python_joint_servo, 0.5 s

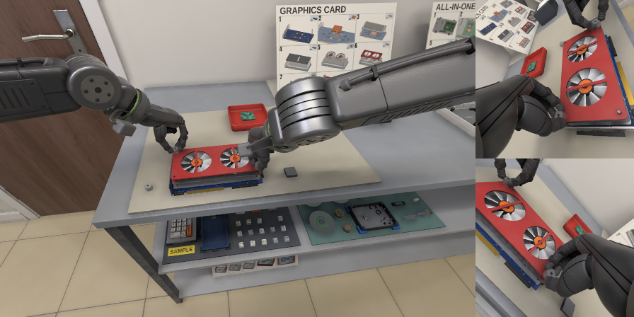R joints 133 41 -120 133 76 -62 86, 432 -97 66, -2 0 -100, 99 16 -2, 7, tips 12 29 103, 21 48 105, 4 49 105, -9 35 48, -18 34 44. L joints 120 42 -115 106 110 -45 -1, 508 84 67, -1 3 -100, -53 85 3, 7, tips 12 -29 105, 20 -49 105, 5 -49 106, -8 -34 48, -18 -35 43. Torso joints 533. Base. Camera 135 -11 386, 70 -10 -71, -14 -99 0
right.servo_j([2.325, 0.721, -2.098, 2.327, 1.326, -1.087, 1.505])
right.gripper.move(0.007)
right.move_thumb(0.012, 0.029, 0.103)
right.move_index(0.021, 0.048, 0.105)
right.move_middle(0.004, 0.049, 0.105)
right.move_ring(-0.009, 0.035, 0.048)
right.move_little(-0.018, 0.034, 0.044)
left.servo_j([2.101, 0.736, -2.016, 1.857, 1.924, -0.783, -0.013])
left.gripper.move(0.007)
left.move_thumb(0.012, -0.029, 0.105)
left.move_index(0.020, -0.049, 0.105)
left.move_middle(0.005, -0.049, 0.106)
left.move_ring(-0.008, -0.034, 0.048)
left.move_little(-0.018, -0.035, 0.043)
torso.move(0.533)
base.move(0.000, 0.000, 0.000)

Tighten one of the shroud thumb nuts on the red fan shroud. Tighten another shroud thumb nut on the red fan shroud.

right.servo_j([2.526, 0.246, -2.279, 2.154, 1.728, -1.279, 2.331])
right.gripper.move(0.000)
right.move_thumb(0.013, 0.031, 0.102)
right.move_index(0.020, 0.046, 0.104)
right.move_middle(0.004, 0.047, 0.104)
right.move_ring(-0.009, 0.036, 0.047)
right.move_little(-0.018, 0.035, 0.043)
left.servo_j([1.828, 0.607, -1.738, 1.440, 2.369, -1.308, -1.190])
left.gripper.move(0.000)
left.move_thumb(0.012, -0.032, 0.104)
left.move_index(0.020, -0.047, 0.104)
left.move_middle(0.005, -0.047, 0.105)
left.move_ring(-0.009, -0.034, 0.048)
left.move_little(-0.018, -0.034, 0.043)
